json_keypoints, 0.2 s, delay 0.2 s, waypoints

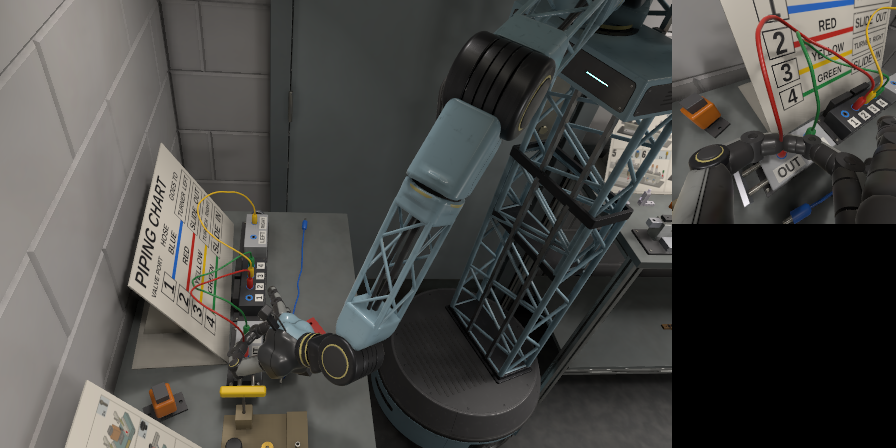R 840 159 86, 49 -66 -57, -79 -61 1, 0, tips 0 -12 158, 30 119 162, 0 6 159, -30 120 161. Camera 958 721 955, -34 -65 -68, -92 38 9
{"arm": {"points": [780.1, 237.2, 154.2, 847.5, 164.7, 85.7, 831.6, 152.5, 85.8], "thumb": [0.0, -12.0, 157.6], "index": [30.3, 119.3, 161.6], "middle": [0.0, 6.0, 159.5], "ring": [-30.3, 120.5, 160.8]}}

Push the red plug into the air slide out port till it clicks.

{"arm": {"points": [779.7, 237.1, 142.0, 847.0, 164.6, 73.4, 831.1, 152.4, 73.6], "thumb": [0.0, 0.0, 150.1], "index": [30.3, 107.2, 170.2], "middle": [0.0, -12.9, 146.5], "ring": [-30.3, 107.4, 169.4]}}
